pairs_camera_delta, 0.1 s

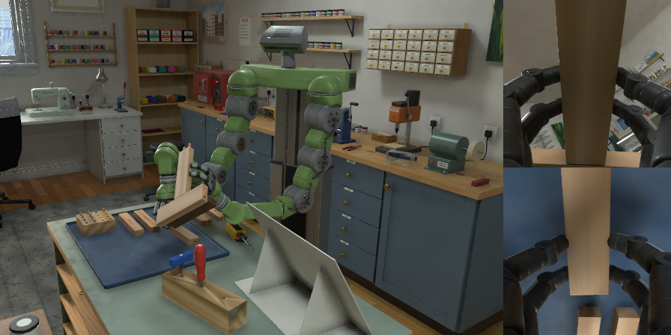R -295 206 1676, 6 100 8, -77 9 -63, 32, tips 18 -23 145, 18 25 146, -18 25 145, -18 -23 145. L -215 23 1488, -61 -56 -57, -80 43 43, 42, tips 18 30 145, 18 -28 144, -18 -28 144, -18 30 145. Base. Camera 747, 2 -96 -28

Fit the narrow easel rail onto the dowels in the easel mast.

R: position x=-5 y=-29 z=-1 rotation rx=-4.2 ry=-17.3 rz=+3.8 grip=-15 thumb thumb_x=+0 thumb_y=+46 thumb_z=-32 index index_x=+0 index_y=-60 index_z=-52 middle middle_x=+0 middle_y=-60 middle_z=-49 ring ring_x=+0 ring_y=+57 ring_z=-47 | L: position x=+0 y=-2 z=+0 rotation rx=-0.6 ry=+0.0 rz=+0.0 grip=-15 thumb thumb_x=+0 thumb_y=-48 thumb_z=-27 index index_x=+0 index_y=+60 index_z=-44 middle middle_x=-1 middle_y=+60 middle_z=-43 ring ring_x=+1 ring_y=-62 ring_z=-45 | base forward=+0 left=+0 turn_left=+0.0
